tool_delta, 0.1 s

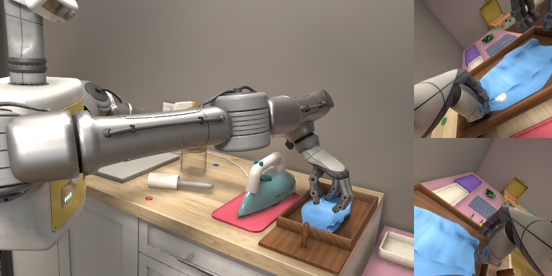R 331 380 869, 2 100 -1, 82 -2 -57, 38, tips 14 23 134, 24 78 136, 6 77 135, -11 78 131. L 392 443 1066, 2 100 -1, -86 2 51, 5, tips 17 -41 133, 25 -61 135, 7 -63 134, -11 -59 131. Base. Camera 471, 1 25 97, 100 -5 0

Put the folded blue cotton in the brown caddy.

R500500500500500500501t500500500i500501500m500501500r500500500 L500500502500500500502t499502501i500499501m500500500r500500500 B500500500
